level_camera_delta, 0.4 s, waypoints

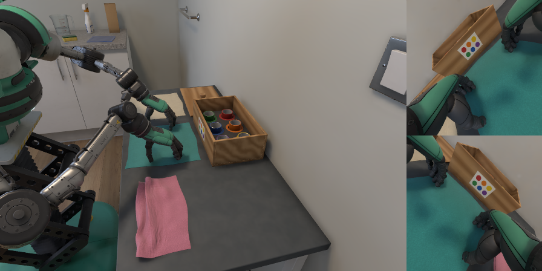R -128 517 629, 0 100 0, 92 1 39, 68, tips 15 5 124, 21 89 126, 4 88 125, -13 89 122, -28 91 109. L -166 515 812, 1 100 0, -100 1 0, 69, tips 15 -5 124, 21 -89 126, 4 -89 125, -13 -89 122, -28 -91 108. Base. Camera 1312, 1 56 83, 100 -2 0

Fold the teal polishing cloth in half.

R499503500500500500501t500500500i500500500m500502501r500500500l500500500 L500504500500500500501t500500500i500500500m500500500r500500500l500500500 B500500500
